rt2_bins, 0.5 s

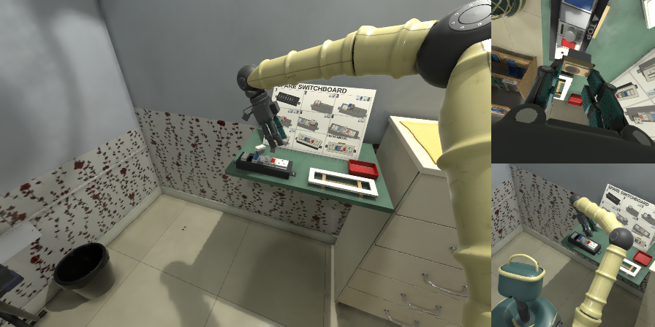R 785 -87 131, -15 -46 -88, 95 -31 0, 43. Camera 139 3 464, 82 4 -57, 4 -100 0

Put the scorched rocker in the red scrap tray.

0 123 35 128 128 128 128 179
